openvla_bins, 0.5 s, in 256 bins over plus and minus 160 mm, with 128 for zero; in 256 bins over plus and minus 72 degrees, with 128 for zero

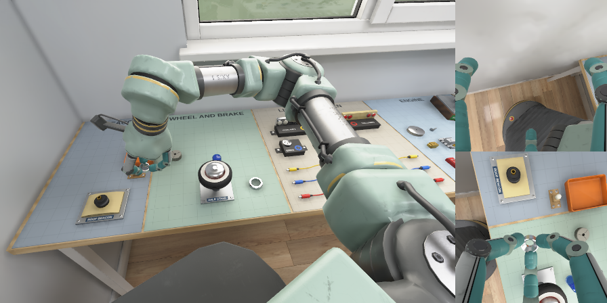R -196 33 504, -35 56 75, 51 -56 65, 18, tips 0 -19 146, 13 8 146, -14 8 146. L -334 271 -120, -57 39 72, -32 -92 25, 142, tips 0 82 147, 71 -41 147, -71 -41 147. Base. Head -33 44. Camera 524, 0 -72 -69

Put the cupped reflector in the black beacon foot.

43 139 127 117 146 109 5 128 128 128 128 128 128 128 128 128 127 129 128 128 128 128 255 128 128 128 128 128 128 128 128 128 128 128 128 128 128
